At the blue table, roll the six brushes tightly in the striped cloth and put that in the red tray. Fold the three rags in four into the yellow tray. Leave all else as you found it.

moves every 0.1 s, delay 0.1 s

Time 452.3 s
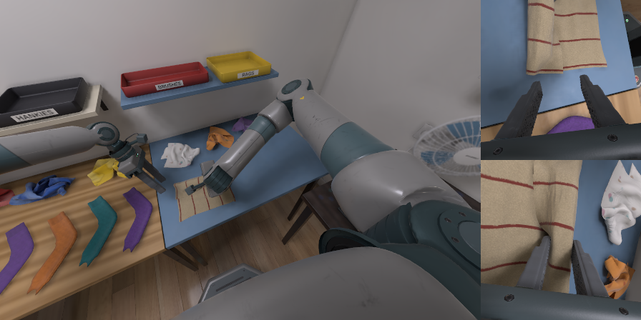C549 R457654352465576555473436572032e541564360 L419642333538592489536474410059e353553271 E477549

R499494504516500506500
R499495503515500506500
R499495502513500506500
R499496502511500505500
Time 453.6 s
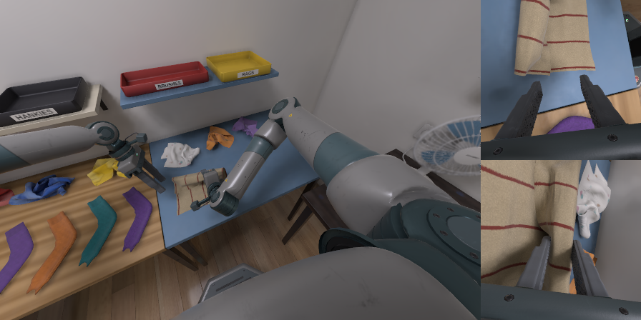C549 R456651354458552574482415549032e536577358 L419642333538592489536474410059e353553271 E477549

L520501517491503502514e530504537
L531503527487504502500e549507556
L535503532485504503507
L538503534485504503500
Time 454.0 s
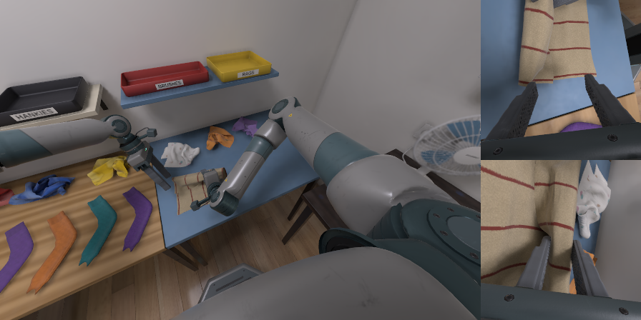C549 R456651354458552574482415549032e536577358 L424642339537591480533467412073e361553281 E477549

L537502533485504503504
L532502528487504502500
L526501522490503501500
L499501499500500500500
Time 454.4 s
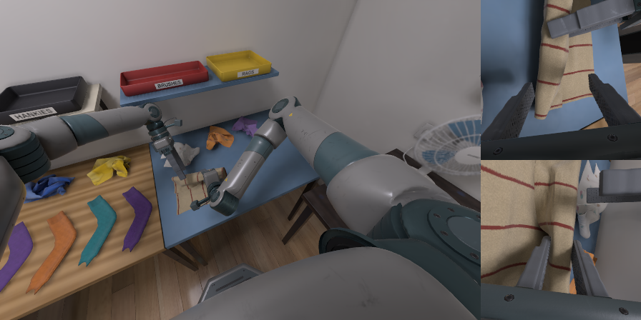C549 R456650354458552574482415549032e535576358 L435643349533587463531453417084e381558298 E477549

hold
hold
hold
hold
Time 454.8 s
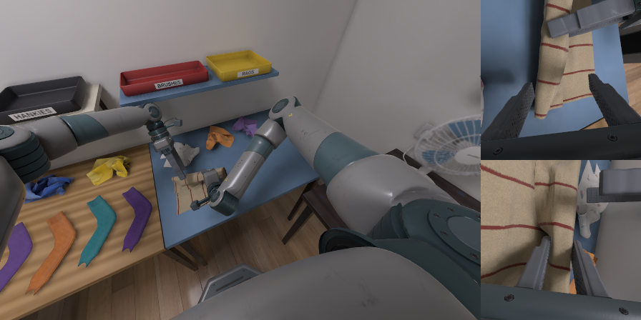C549 R456651354458552574482415549032e536576357 L435643349533587463531453417084e382558298 E477549

hold
hold
L505502500
L510504501500501501497
